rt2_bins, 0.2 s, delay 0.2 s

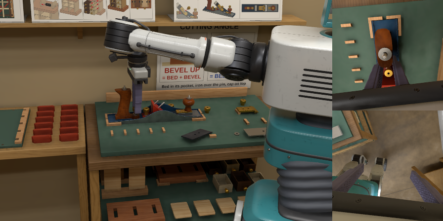R 269 -200 302, 0 0 -100, 0 -100 0, 128. L 291 600 63, -1 0 -100, 85 52 0, 23. Base. Camera -977 162 682, 88 23 -42, 27 -96 4

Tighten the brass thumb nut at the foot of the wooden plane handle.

0 128 128 128 128 128 128 0 128 128 128 128 128 126 199 128 128 128
